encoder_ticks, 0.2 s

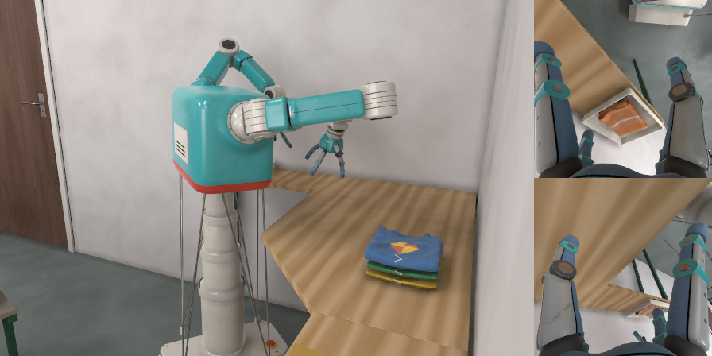R joints 92 58 -86 123 100 -56 -41, 360 -96 175, -4 36 -93, -52 79 33, 126, tips 0 -73 123, 90 0 114, 0 73 123, -96 0 109. L joints -49 147 51 129 -70 63 -66, 313 288 184, -4 16 -99, -66 -74 -9, 126, tips 0 73 124, 93 0 111, 0 -73 123, -93 0 111. Torso joints 428. Base. Camera -415 -1393 564, 38 88 -28, 92 -39 0
3089,2710,1071,3450,3189,1414,1578,126,0,-73,123,90,0,114,0,73,123,-96,0,109,1486,3719,2624,3517,1254,2768,1300,126,0,73,124,93,0,111,0,-73,123,-93,0,111,428,0,0,2048

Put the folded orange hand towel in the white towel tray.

done
